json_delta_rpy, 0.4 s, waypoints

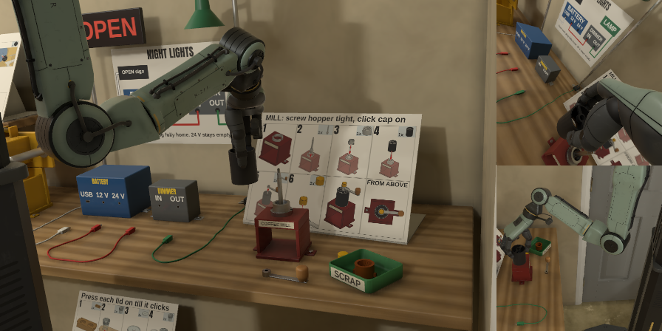R 487 8 222, 1 0 -100, 77 64 1, 50, tips 20 22 149, 31 91 150, 7 90 149, -14 51 68. Camera -367 -731 494, 74 63 -25, 63 -77 -8

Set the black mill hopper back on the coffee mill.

{"arm": {"position": {"x": 23.0, "y": -60.4, "z": 47.2}, "rotation": {"roll": 0.2, "pitch": 0.5, "yaw": 4.4}, "grip": 0.30, "thumb": {"thumb_x": 3.2, "thumb_y": 42.1, "thumb_z": -13.3}, "index": {"index_x": -2.3, "index_y": -22.5, "index_z": -5.0}, "middle": {"middle_x": 0.0, "middle_y": -21.2, "middle_z": -6.8}, "ring": {"ring_x": 0.0, "ring_y": 0.0, "ring_z": -0.1}}}
